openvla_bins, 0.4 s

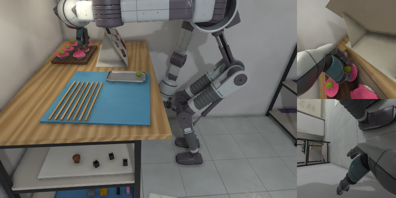R 366 69 1908, 83 -28 49, 42 89 -20, 119, tips 21 -14 152, 30 130 154, 6 130 155. L -426 -351 1288, -4 84 54, -16 53 -83, 31, tips 21 -33 153, 34 -85 154, 9 -83 155. Base. Camera 1306, 3 -84 -54

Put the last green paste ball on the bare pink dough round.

128 128 128 128 128 128 255 128 128 128 128 128 128 128 128 128 140 124 84 131 126 124 66 128 128 128 128 129 128 128 128 128 128 128 128
